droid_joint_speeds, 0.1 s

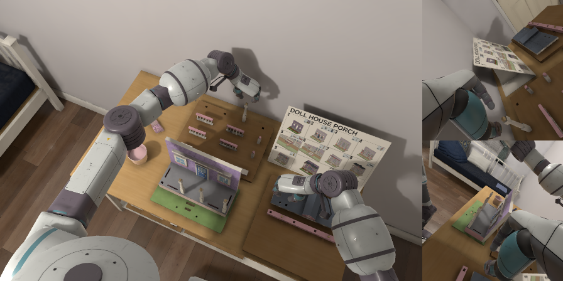R joints 51 75 -44 113 109 -70 -56, 513 -341 264, 0 0 -100, 11 99 0, 11, tips 22 36 153, 23 80 155, 9 55 93. L joints 89 6 -82 38 110 -59 -74, 906 -89 221, 21 -2 -98, 1 100 -2, 17, tips 22 -32 153, 23 -84 155, 9 -54 92. Torso joints 554. Base. Camera 79 -209 1441, 42 15 -89, 32 -95 0

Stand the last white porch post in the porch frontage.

[0.00, 0.00, 0.00, 0.01, -0.01, 0.00, 0.02, 0.91, 0.000, 0.000, 0.000, 0.000, 0.000, 0.000, 0.000, 0.000, 0.000, 0.00, 0.02, 0.00, 0.03, 0.00, 0.01, 0.01, 0.86, 0.000, 0.000, 0.000, 0.000, 0.000, 0.000, 0.000, 0.000, 0.000, 0.000, 0.000, 0.000, 0.00]
